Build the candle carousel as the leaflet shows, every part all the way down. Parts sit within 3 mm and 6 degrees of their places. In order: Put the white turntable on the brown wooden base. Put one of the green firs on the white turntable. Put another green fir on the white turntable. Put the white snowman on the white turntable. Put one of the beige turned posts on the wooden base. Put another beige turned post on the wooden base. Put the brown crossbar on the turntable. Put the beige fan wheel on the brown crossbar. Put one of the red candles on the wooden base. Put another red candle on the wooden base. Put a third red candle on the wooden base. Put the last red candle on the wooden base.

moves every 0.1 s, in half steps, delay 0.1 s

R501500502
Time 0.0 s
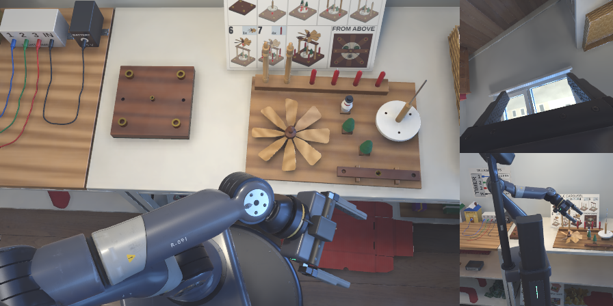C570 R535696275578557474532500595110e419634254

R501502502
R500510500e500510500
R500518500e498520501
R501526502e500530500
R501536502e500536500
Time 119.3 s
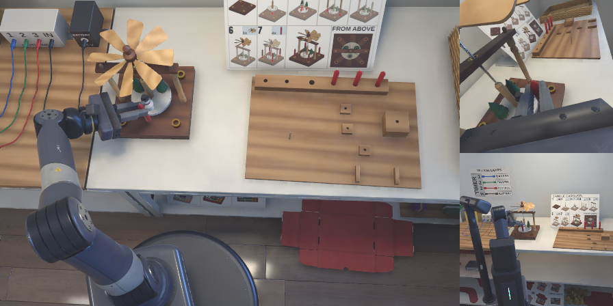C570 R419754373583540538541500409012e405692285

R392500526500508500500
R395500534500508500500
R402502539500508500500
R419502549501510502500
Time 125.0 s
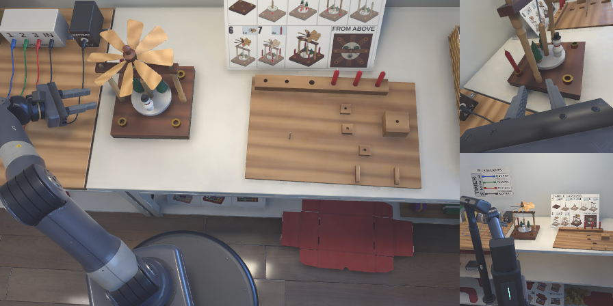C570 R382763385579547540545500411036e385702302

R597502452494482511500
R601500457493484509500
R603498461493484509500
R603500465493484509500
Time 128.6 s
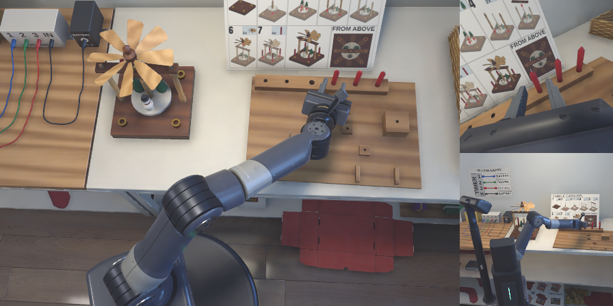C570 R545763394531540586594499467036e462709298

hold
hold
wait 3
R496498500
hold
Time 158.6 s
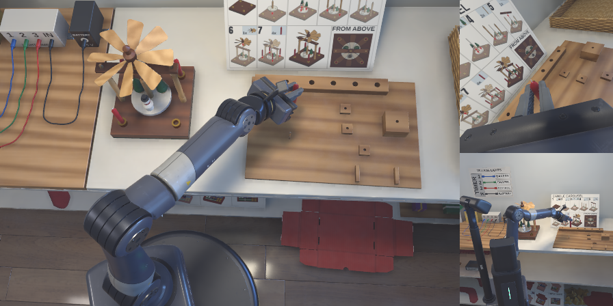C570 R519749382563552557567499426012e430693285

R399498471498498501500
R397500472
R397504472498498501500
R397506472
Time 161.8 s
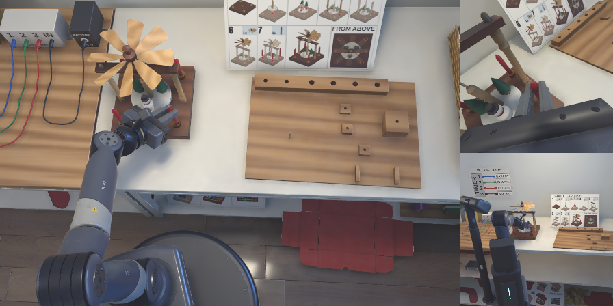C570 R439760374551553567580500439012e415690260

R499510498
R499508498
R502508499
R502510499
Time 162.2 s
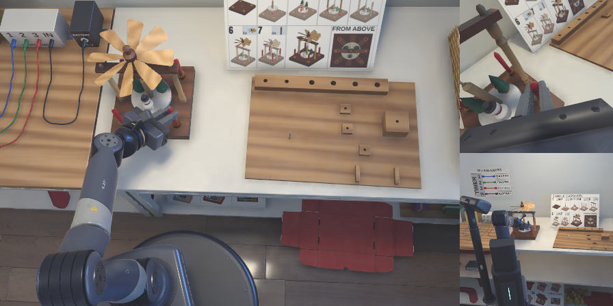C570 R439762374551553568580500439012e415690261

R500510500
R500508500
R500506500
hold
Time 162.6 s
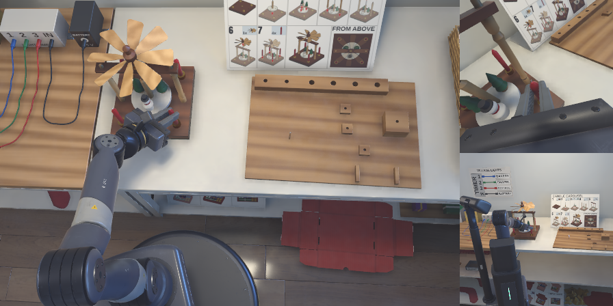C570 R439764374551553567580500439012e415689263

hold
R502502499501500502514
hold
hold
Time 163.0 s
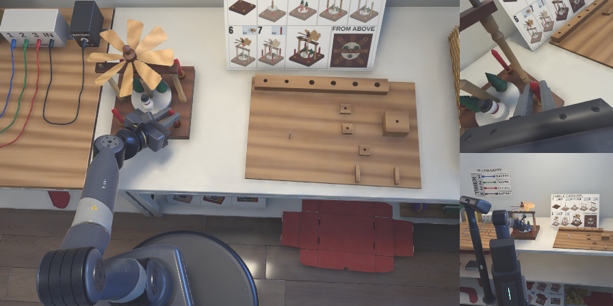C570 R439764374551553568580501439020e415689263

hold
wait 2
R491494489
R483490475
R477490462500502500500
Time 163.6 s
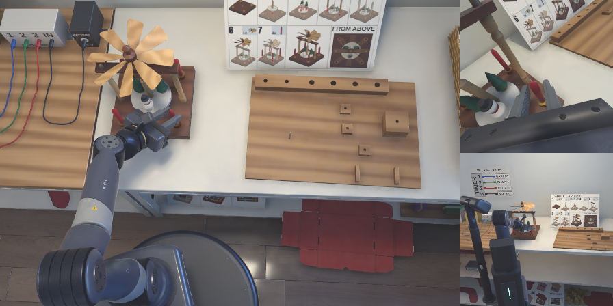C570 R439764374551553568580501439026e415690262

R481490454500504500524
R501496452500510500500
R530504457500516500500
R562506463500524500500
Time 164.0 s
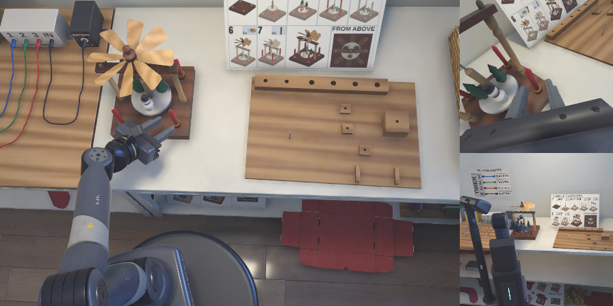C570 R435762364553553566577501437039e417690253

R586502468500528500500
R591494479498524501500
R584488488498520501500
R563488491500514500500
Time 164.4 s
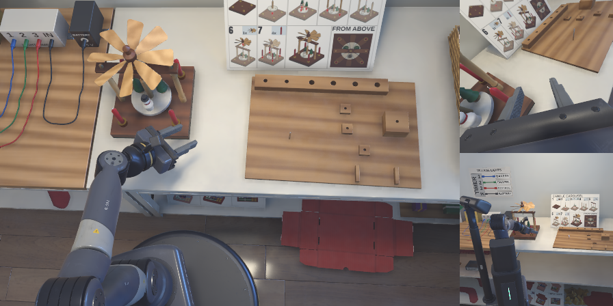C570 R451762357564553555565501424050e415691251

R538492493
R517494495
R506498498
hold
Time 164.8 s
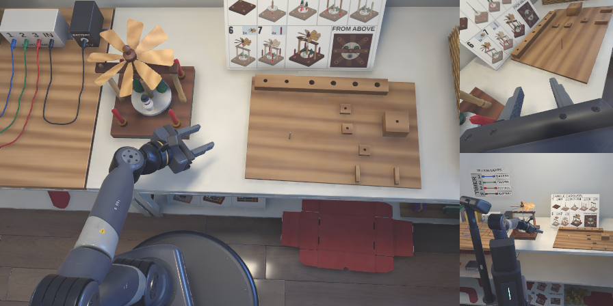C570 R461760355567553551560501420050e413691251

hold
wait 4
R500500500500502500500
hold
hold
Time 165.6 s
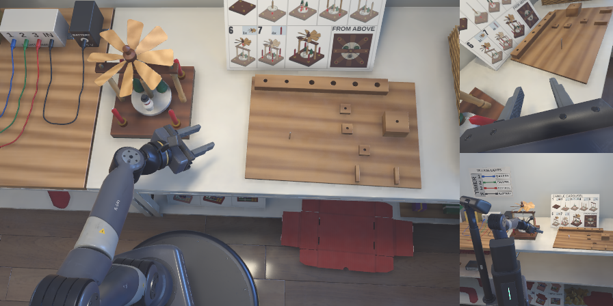C570 R461760355567553551560501420050e413691251

hold
hold
hold
hold
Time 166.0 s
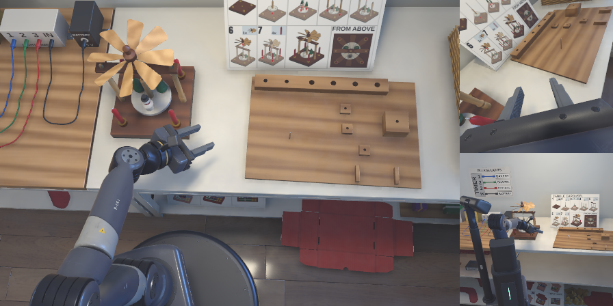C570 R461760355568553551560501420050e413691251

hold
hold
hold
hold
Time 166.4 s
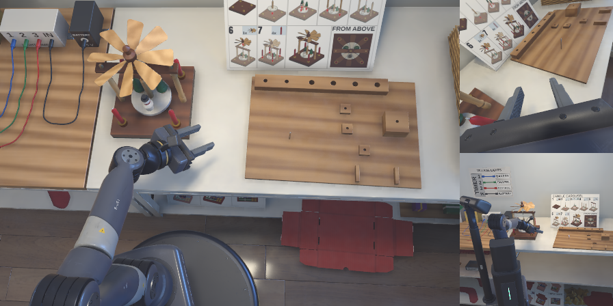C570 R461760355568553551560501420050e413691251

done
